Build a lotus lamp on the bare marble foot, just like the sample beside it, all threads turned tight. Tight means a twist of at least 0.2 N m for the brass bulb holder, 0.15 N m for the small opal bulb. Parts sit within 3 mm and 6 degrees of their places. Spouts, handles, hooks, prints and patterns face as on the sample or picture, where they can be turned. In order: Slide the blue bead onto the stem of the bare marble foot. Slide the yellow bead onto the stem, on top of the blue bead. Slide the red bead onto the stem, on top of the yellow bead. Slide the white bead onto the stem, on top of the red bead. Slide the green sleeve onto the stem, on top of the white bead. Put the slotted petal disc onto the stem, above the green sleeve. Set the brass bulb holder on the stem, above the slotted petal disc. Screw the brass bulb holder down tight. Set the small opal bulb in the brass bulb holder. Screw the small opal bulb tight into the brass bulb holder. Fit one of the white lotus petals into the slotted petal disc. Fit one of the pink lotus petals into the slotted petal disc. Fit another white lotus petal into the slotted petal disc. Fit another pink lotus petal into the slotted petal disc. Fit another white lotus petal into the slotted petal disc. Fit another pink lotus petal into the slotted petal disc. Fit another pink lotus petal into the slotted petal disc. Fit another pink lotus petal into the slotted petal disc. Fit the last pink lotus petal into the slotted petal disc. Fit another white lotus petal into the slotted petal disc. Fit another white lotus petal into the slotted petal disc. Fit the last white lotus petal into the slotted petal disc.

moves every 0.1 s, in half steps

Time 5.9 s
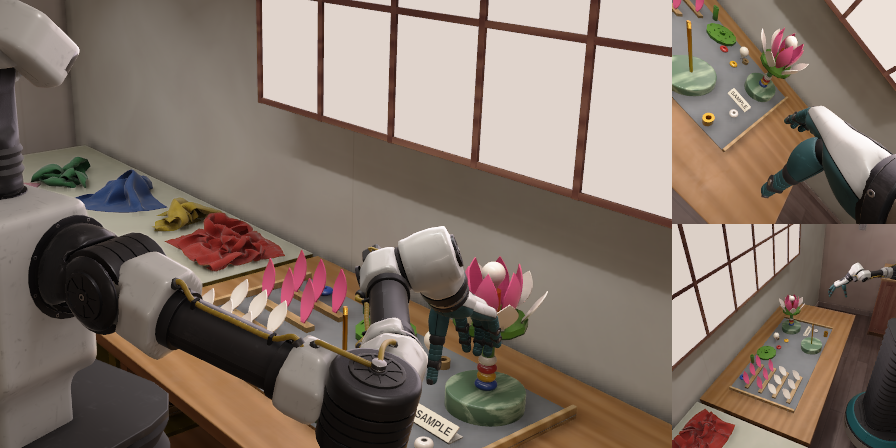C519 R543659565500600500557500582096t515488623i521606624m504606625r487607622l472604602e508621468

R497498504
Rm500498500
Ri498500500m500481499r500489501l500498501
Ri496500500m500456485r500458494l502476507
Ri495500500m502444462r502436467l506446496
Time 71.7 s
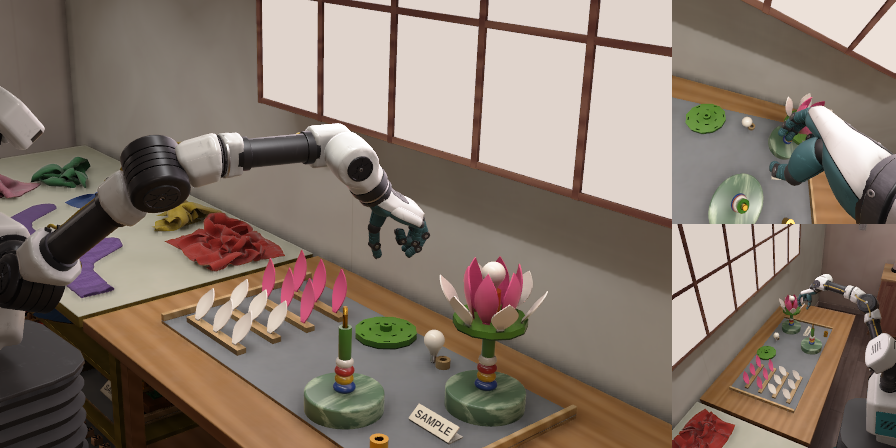C519 R526648655491598519593501538042t515518624i523575625m506575625r490540566l479539560e428604616

B502499567
B502499570
B502500570
B501500565
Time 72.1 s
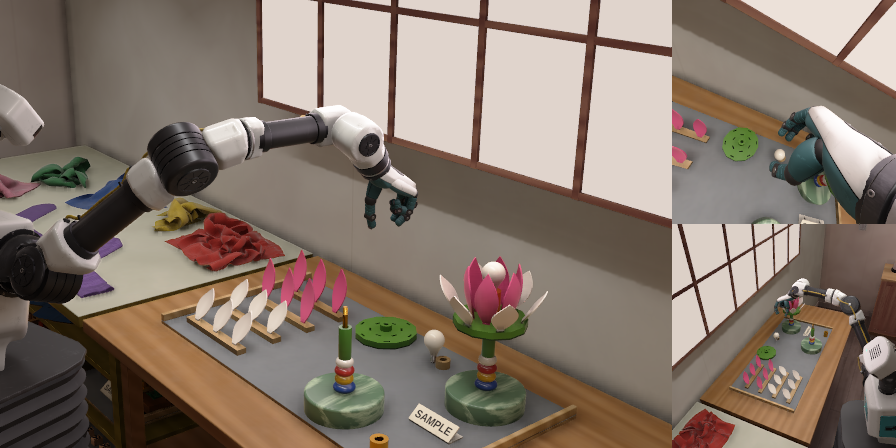C519 R523648696488598517583501556042t515518624i523576625m506575625r490540566l479539560e435604638

B501499557
B501499544
B501499529
B500500513
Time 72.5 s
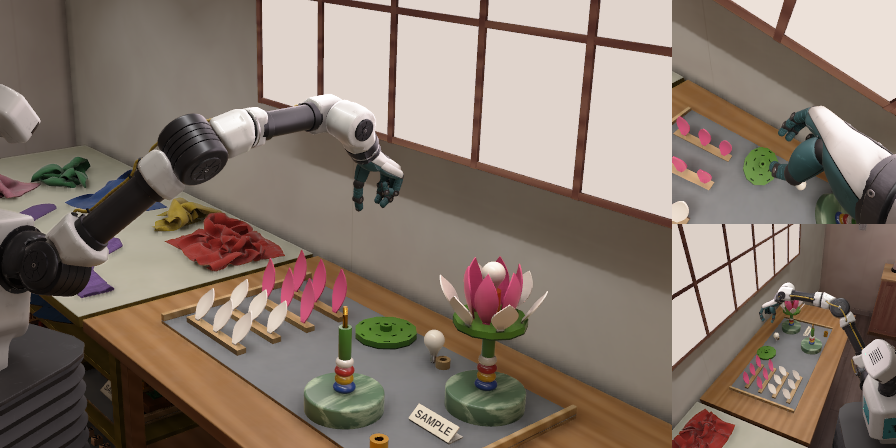C519 R518648719486598515576501565042t515518624i523576625m506575625r490540566l479539560e437604653

hold
hold
hold
hold
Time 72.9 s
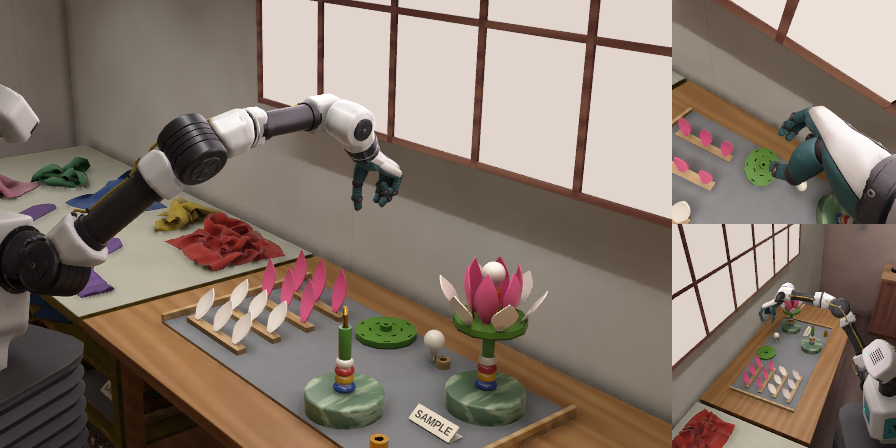C519 R517648719486598516576500565042t515518624i523575625m506575625r490540566l479539560e437604654

hold
hold
hold
R498512498498504500500
R502534500496508499500
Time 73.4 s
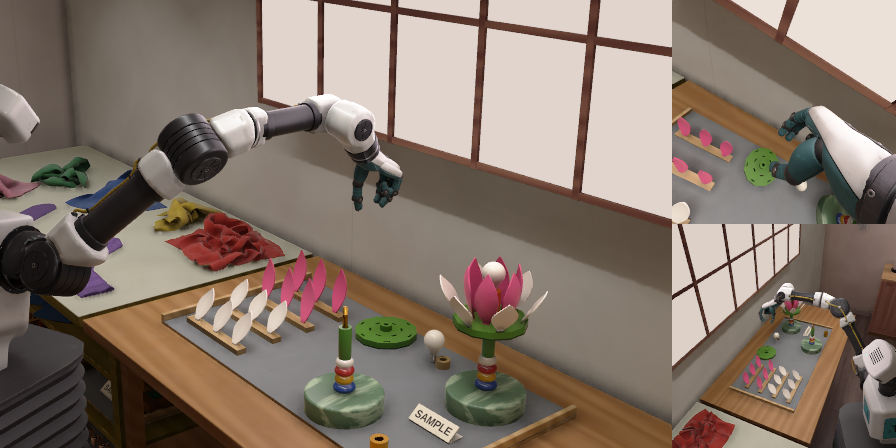C519 R518649719486598515576501565042t515518624i523576625m506575625r490540566l479539560e437604654

R508564501492516497500
R512588502490520496500
R514604500488524496500
R516608501489524494500
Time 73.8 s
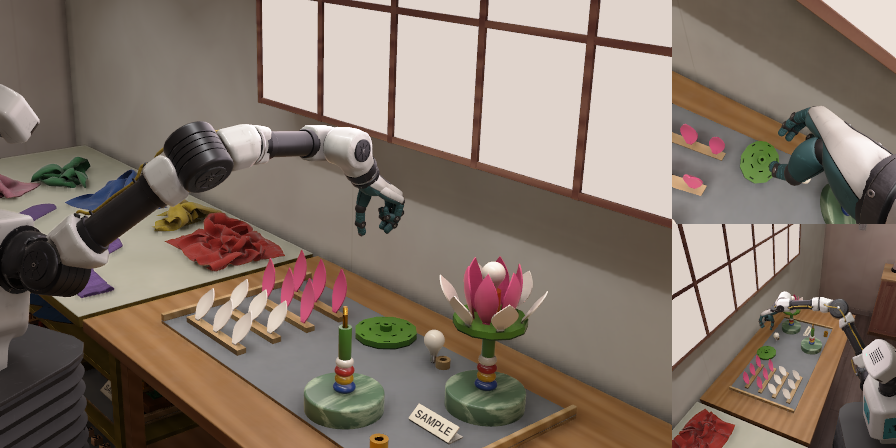C519 R521665719489599511584503555042t515518624i523576625m506575625r490540566l479539560e440607652

R516610503491524493500
R514610502491524493500
R512612500491524493500
R512610500491524493500
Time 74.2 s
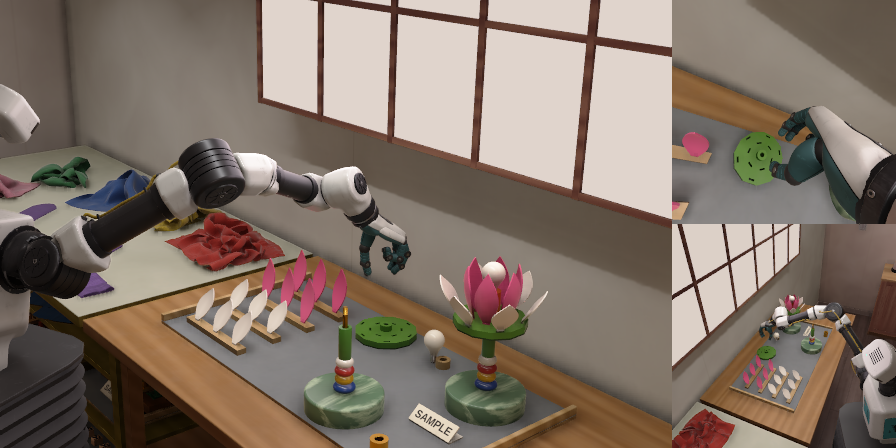C519 R525687719495600505591503540042t515518624i523576625m506575625r490540566l479539560e446615654

R512606500493522491500
R511600498495522491500
R507578497497516491500
R500552498497512493500
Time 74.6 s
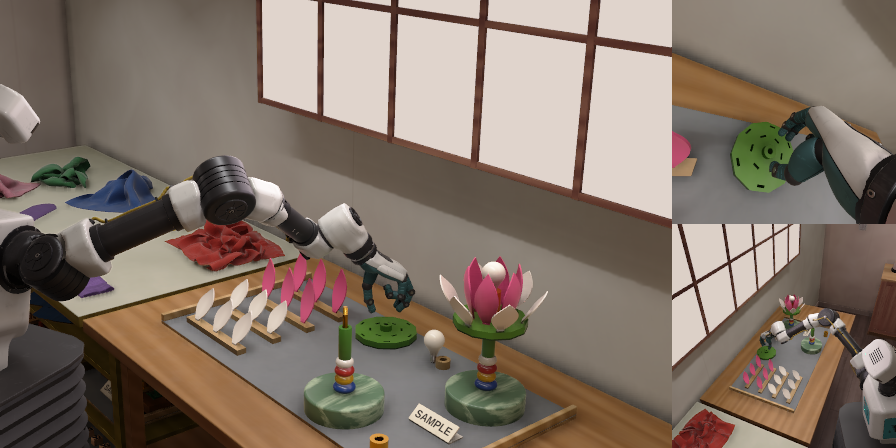C519 R527708719500600501596500527042t515518624i523576625m506575625r490540566l479539560e450624659

R498522500
R496506499
hold
hold
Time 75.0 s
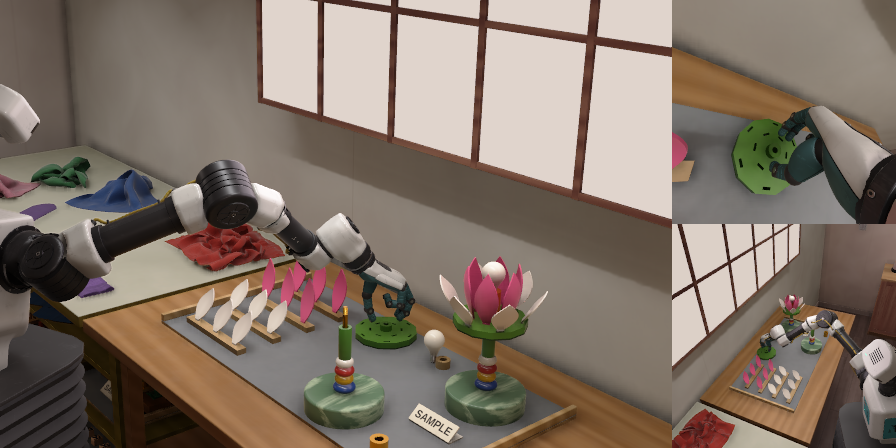C519 R528711719502600500597498525042t515518624i523576625m506575625r490540566l479539560e450626660

hold
hold
R498494498
R498494500
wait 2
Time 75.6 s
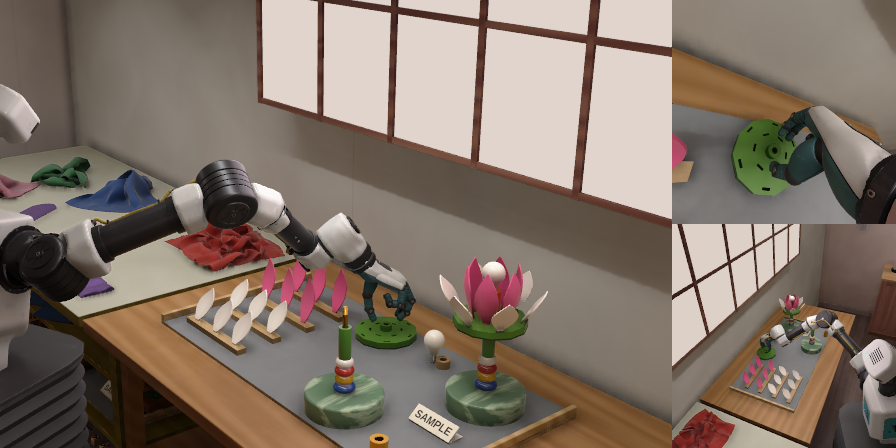C519 R528711719502600500597498525042t515518624i523576625m506575625r490540566l479539560e450626661

hold
R496502497t500505500i500496500m500496500
R496510499
R496516499m500496500
